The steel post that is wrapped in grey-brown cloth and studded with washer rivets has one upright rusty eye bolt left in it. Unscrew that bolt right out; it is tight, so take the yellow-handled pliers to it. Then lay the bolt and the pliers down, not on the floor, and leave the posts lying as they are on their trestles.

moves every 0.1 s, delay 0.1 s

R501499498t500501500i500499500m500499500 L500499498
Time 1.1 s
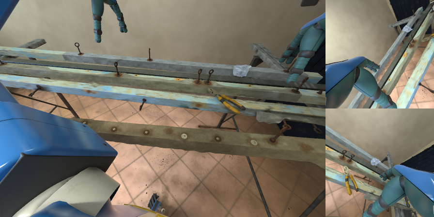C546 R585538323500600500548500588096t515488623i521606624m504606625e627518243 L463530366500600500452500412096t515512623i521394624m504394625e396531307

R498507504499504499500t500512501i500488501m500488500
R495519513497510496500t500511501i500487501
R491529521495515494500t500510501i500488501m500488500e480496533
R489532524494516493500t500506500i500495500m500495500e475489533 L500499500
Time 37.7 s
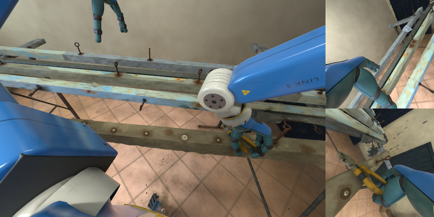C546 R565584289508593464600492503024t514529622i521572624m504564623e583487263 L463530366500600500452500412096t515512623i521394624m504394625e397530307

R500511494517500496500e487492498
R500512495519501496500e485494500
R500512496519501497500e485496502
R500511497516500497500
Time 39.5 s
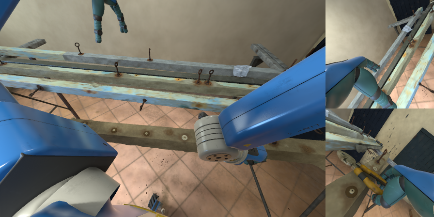C546 R564595289518598510598482497029t514526623i520575625m504566623e571484264 L463530366500600500452500412096t515512623i521394624m504394625e397531307

Ri500518500m500521502
Rt501485501i500508500m500515501
Ri501499500
hold
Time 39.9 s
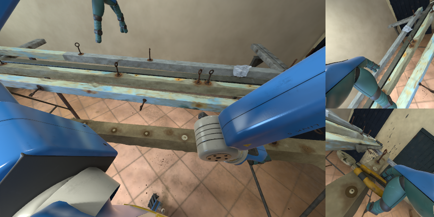C546 R564595289518598510598482497073t515503624i521594625m504589625e571484264 L463530366500600500452500412096t515512623i521394624m504394625e397531307

Rm500501500
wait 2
R501492498
R501485498
R501481498
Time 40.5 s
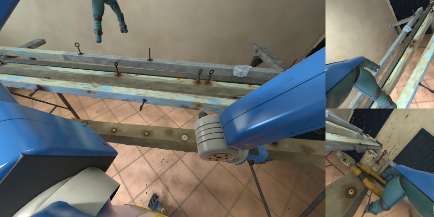C546 R565593289518598510598482497074t515502625i521591625m504591625e572484263 L463530366500600500452500412096t515512623i521394624m504394625e397531307

R500481498
R500482500499500500500
R501483504497500501500
R501487510492500504500
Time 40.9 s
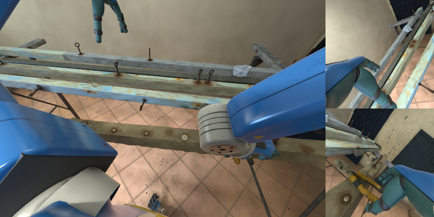C546 R564587289518598510598482497074t515502625i521591625m504591625e574480258 L463530366500600500452500412096t515512623i521394624m504394625e397531308

R502490515489501505500
R502494518487501506500e512508505
R502496518487500506500
R501496518486500507500
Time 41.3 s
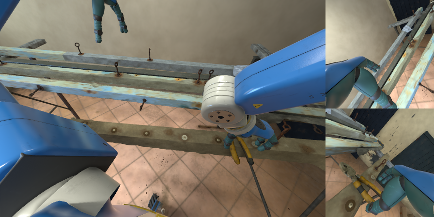C546 R564583295511599494599489498074t515502625i521591625m504591625e579481257 L463530366500600500452500412096t515512623i521394624m504394625e397531307

R501496517487500507500
R501497510492500504500
R501499503
R500499499500500500500
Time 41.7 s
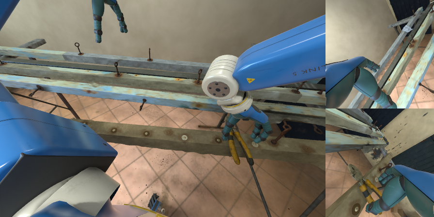C546 R565582300504598480600496499074t515502625i521591625m504591625e583486261 L463530366500600500452500412096t515512623i521394624m504394625e397531307

hold
hold
R500505498500501500500
R501511498500503500500
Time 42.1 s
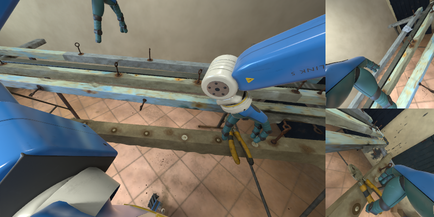C546 R564582300504598479600496499074t515502625i521591625m504591625e583486261 L463530366500600500452500412096t515512623i521394624m504394625e397531307

R501513498
R501510498
R500508498
R500506498500501500500
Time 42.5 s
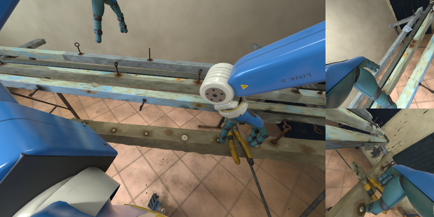C546 R564586300503598479600496496074t515502625i521591625m504591625e583488264 L463530366500600500452500412096t515512623i521394624m504394625e397531307

R501504498
R501503497
hold
hold
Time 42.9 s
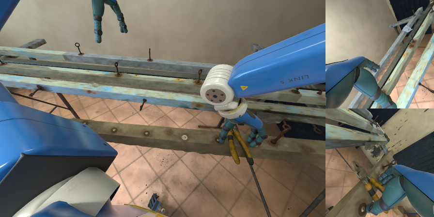C546 R565588300502598479600497495074t515502624i521591625m504591625e583489265 L463530366500600500452500412096t515512623i521394624m504394625e397531308

hold
Rt501505500i500495500m500495500
hold
Ri500495500m500495500
Rt500506500i500495500m500495500
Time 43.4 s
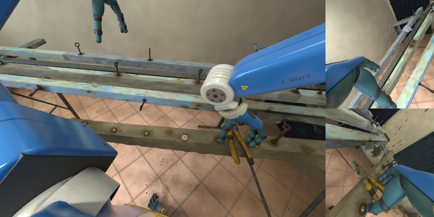C546 R564588300502598479600497495070t515503624i521588625m504588625e584489264 L463530366500600500452500412096t515512623i521394624m504394625e397531308

Rt500506500i500495500m500495500
Ri500495500m500495500
Rt501507500i500495500m500495500
Ri500495500m500495500
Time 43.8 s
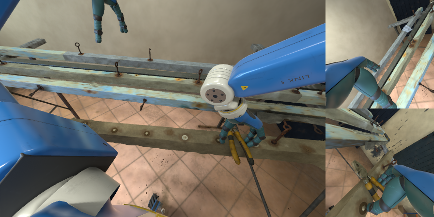C546 R564588300502598479600497495063t514504624i521582625m504582625e584489264 L464530366500600500452500412096t515512623i521394624m504394625e397530307

Ri500495500m501500500
Rt501503501i500495500m500502500
Ri500495500
Rt501507501i500498500m500497500
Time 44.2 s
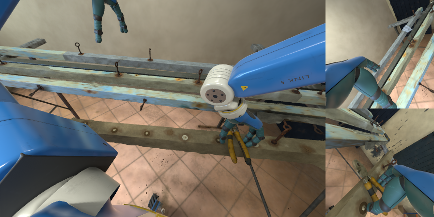C546 R564588300502598479600497495059t515504624i521577625m504580625e584489264 L464530366500600500452500412096t515512623i521394624m504394625e397530307

Rt501517500i499494499m500494499
Rt502527498i499489498m500491499
Rt502533496i499485497m500491498
hold
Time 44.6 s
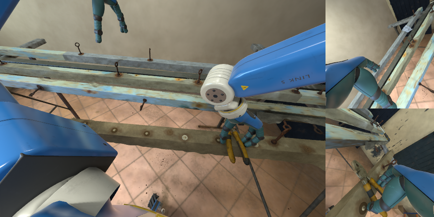C546 R564588300501598479600498495049t514509624i521571625m504575625e584489264 L464530366500600500452500412096t515512623i521394624m504394625e397530307

Rt503527494i500481495m500490498
Ri500480494
hold
Rt504528494i499481495
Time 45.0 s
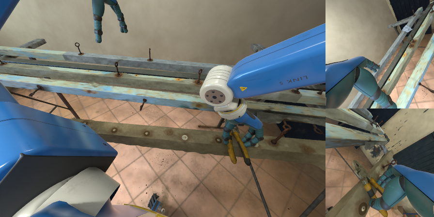C546 R565588300503598479600496496042t513514624i521571625m504572624e583489265 L464530366500600500452500412096t515512623i521394624m504394625e397530307

hold
hold
R501498499
R501494499
R501490498
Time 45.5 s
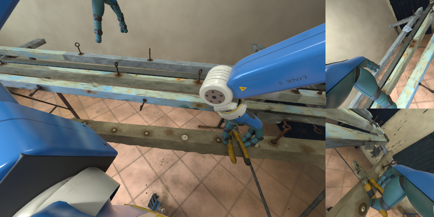C546 R565588300503598479600496496042t514514624i521571625m504571625e583489265 L464530366500600500452500412096t515512623i521394624m504394625e397530307

R500486498
R500483498e497491492
R500482498
R500487498
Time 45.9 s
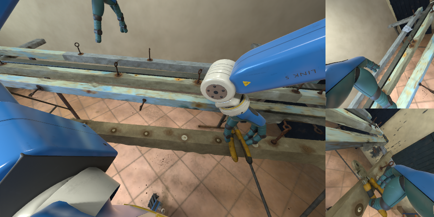C546 R564584300503598479600496496041t514514624i521571625m504571624e583487262 L463530366500600500452500412096t515512623i521394624m504394625e396530307

hold
hold
hold
hold
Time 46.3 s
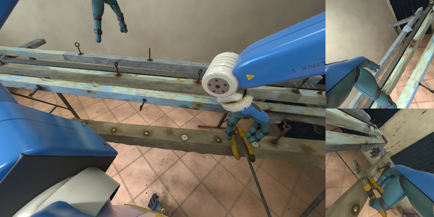C546 R564581300503598479600496496041t514514624i521571625m504571624e583485261 L463530366500600500452500412096t515512623i521394624m504394625e397530307

R500486498501502500500 L510501488503508500500t500495501i500505501m500506500
R500474498501505500500 L520505478505516500500t500489501i500512501m500512500
R501466498500508500500 L525507473506520499500t500488501i500513501m500512500
R503467498499509500500 L526506473506520499500t500494500i500505500m500505500
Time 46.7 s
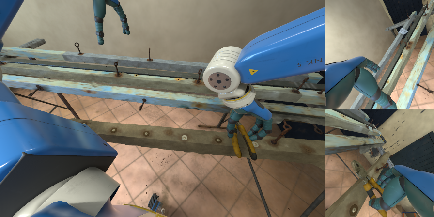C546 R564576300502598479600496493041t514514624i521571625m504570624e583484258 L467531363500600503444503417092t515507624i521400626m504399625e397534309

R509472499499513500500 L526506474506520499500t500495500i500503500m500505500
R516479499499517500500 L526507474506520500500t500494501i500504500m500503500
R522488499499520500500e506502499 L526507474506520499500t500498500i500502500
R523494499499521500500e506504501 L526507474506520499500t500492500i500504500m500502500
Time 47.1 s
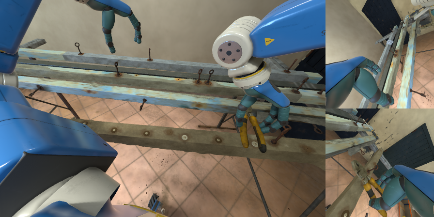C546 R566567300499598478598496479041t514514624i521571625m504570624e585482255 L476534355503599510426509434077t515499624i521407626m504407625e398542312

R524498499499521499500 L525507474506520499500t500501500i500499500m500501500
R523499498499520499500t502528494i499480494 L525507474506520499500t500502500
R524498498499520499500 L525507474506520499500
R523498499500520500500 L524507474506520499500
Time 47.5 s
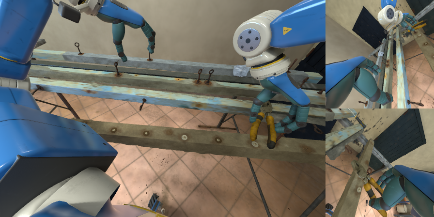C546 R576565300493597478586495449041t514514624i521571625m504570624e588484255 L487537344508598518409515461072t515496625i521409626m504409625e400547316

R524499499499520500500 L524507474506520499500
R524499498499520499500 L525507475506520499500
R524499498499521499500e509507502 L525507474506521500500
R523499499500520500500e508506501 L525507474505520500500
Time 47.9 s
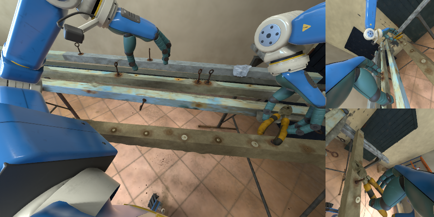C546 R585565300487597479568493427041t514514624i521571625m504570624e593487255 L497541335515596524402518489074t515498625i521409626m504409625e404551320

R520500498499517500500 L524507474505520499500
R517502498499515500500 L523506476506519499500
R510501498 L515503484504513499500
R505500498500503500500
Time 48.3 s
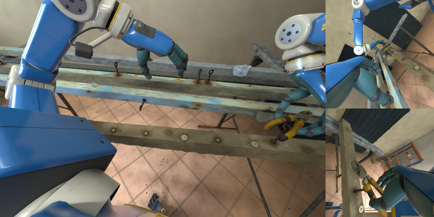C546 R593566300482597482548492413041t514514624i521571625m504570624e597490256 L507544325522594526403518517074t515498625i521409626m504409625e410553325

L500499497
hold
R498497498
hold
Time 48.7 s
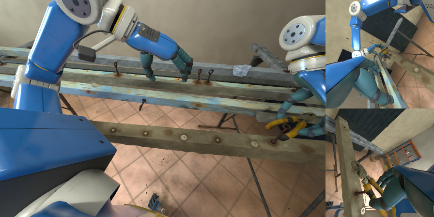C546 R594566300482597482545492411041t514514624i521571625m504570624e597490256 L509544324524593526404518522074t515498625i521409626m504409625e411554326

hold
L501498497
R500498498
hold
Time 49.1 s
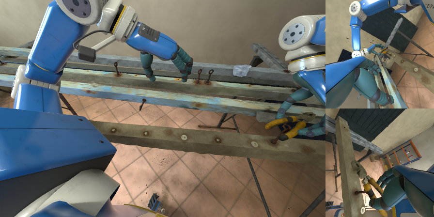C546 R594566300482597482546492411041t514514624i521571625m504570624e597490256 L509544324524594526404519522074t515498625i521409626m504409625e411554326

L500498498
hold
hold
R500502498502500499500 L511503490503507500500
R500506497 L523506481505515500500
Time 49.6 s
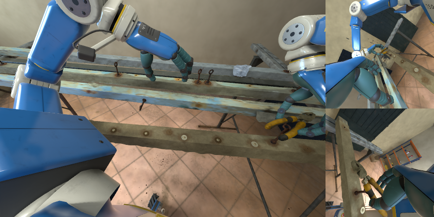C546 R594566300482597482546492411041t514514624i521571625m504570624e597490256 L509544324524593526404519522074t515498625i521409626m504409625e411553326

R500509497503500499500 L530509476506520499500
R501510497503499499500 L531509476506520499500
R500508497 L530509477506520499500
R499506497 L529508476506520499500
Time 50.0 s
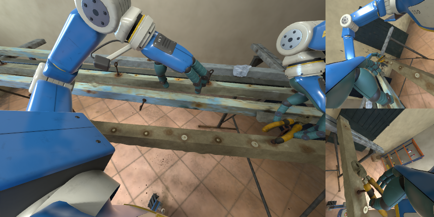C546 R594570300483598485546495411041t514514624i521571625m504570624e598490255 L519548316531591527412517544074t515498625i521409626m504409625e421555332

R498504497 L528509477506520499500
R497504497 L529509476506520499500
R495502496 L529509477506520499500
R494501496 L529508477506520499500
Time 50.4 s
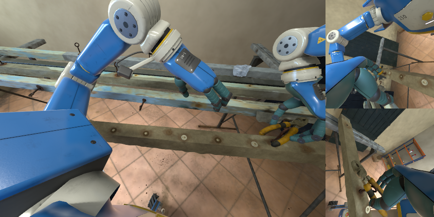C546 R593573300484598486546495412041t514514624i521571625m504570624e598491256 L531552308538589525428512568074t515498625i521409626m504409625e435558338

R494499496 L529509477506520499500
R494498496 L530509477507520499500
R494497496 L531510479506519499500
R495497497 L533511480506518499500
